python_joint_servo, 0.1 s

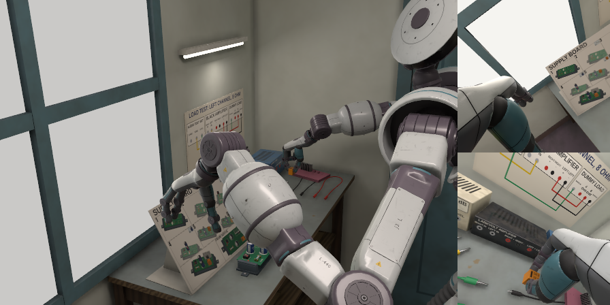R joints 70 72 -65 103 41 -50 54, 723 -469 134, 7 -2 -100, 99 -14 7, 4, tips 21 41 153, 25 76 155, 9 55 79. L joints 21 60 23 123 61 -89 18, 560 506 341, 0 0 -100, -100 0 0, 119, tips 21 14 152, 30 -130 154, 6 -130 154. Torso joints 495. Base. Camera -128 1399 905, 51 -80 -32, -85 -53 -3
right.servo_j([1.221, 1.251, -1.139, 1.800, 0.721, -0.865, 0.937])
right.gripper.move(0.004)
right.move_thumb(0.021, 0.041, 0.153)
right.move_index(0.025, 0.076, 0.155)
right.move_middle(0.009, 0.055, 0.079)
left.servo_j([0.361, 1.053, 0.405, 2.149, 1.065, -1.549, 0.317])
left.gripper.move(0.119)
left.move_thumb(0.021, 0.014, 0.152)
left.move_index(0.030, -0.130, 0.154)
left.move_middle(0.006, -0.130, 0.154)
torso.move(0.495)
base.move(0.000, 0.000, 0.000)

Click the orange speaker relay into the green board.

right.servo_j([1.202, 1.221, -1.128, 1.894, 0.666, -0.942, 1.004])
right.gripper.move(0.000)
right.move_thumb(0.024, 0.065, 0.145)
right.move_index(0.028, 0.052, 0.147)
right.move_middle(0.009, 0.055, 0.080)
